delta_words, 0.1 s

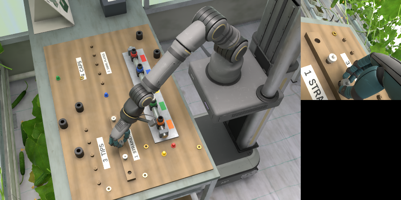R -105 1086 563, 0 100 0, -79 0 -61, 14, tips 13 23 104, 20 49 105, 6 51 105. Base. Camera 1135, 0 82 57, 100 0 0

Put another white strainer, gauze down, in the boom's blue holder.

R up 3 close 14t500501500i500498500m500495500 B500500500
